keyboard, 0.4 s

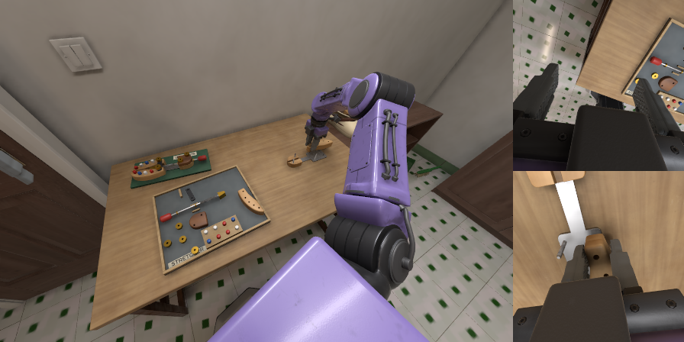R 264 542 640, 0 100 1, -42 -1 91, 30. L -533 282 198, 0 100 0, 78 0 63, 94. Base. Head -39 49. Camera 598, 0 75 66, 100 0 0

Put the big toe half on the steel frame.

R> f9 x29
